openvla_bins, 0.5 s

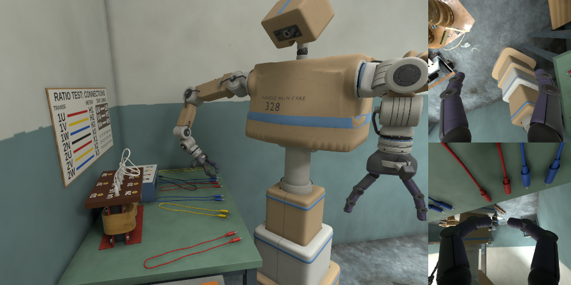R 16 176 1275, 68 73 3, 30 -32 90, 25, tips 0 -21 130, 0 21 130. L 399 161 550, 3 97 24, -96 -4 28, 126, tips 0 75 146, 0 -74 147. Base. Camera 531, -3 -97 -23

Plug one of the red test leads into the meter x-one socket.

135 132 145 111 77 127 51 128 128 128 128 128 128 128 128 128 128 128 128 255 128 128 128 128 128 128 128 128 128
